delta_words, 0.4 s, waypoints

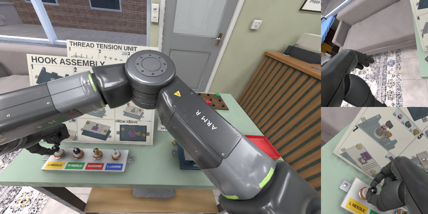R -297 353 199, 0 100 1, -2 -1 100, 3, tips 15 34 124, 16 61 125, 7 44 69, -10 40 62, -21 40 56. L -488 104 37, 0 100 0, 48 0 -88, 96, tips 15 12 123, 21 -106 124, 4 -106 125, -13 -107 122, -28 -104 102. Base. Head -29 32. Camera 416, 5 64 76, 100 -8 0

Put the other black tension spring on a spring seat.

R down 11 tipaway 0 close 3t500503499i500498499m500500500r500500501l500500500 L right 0 B500500500 E500500
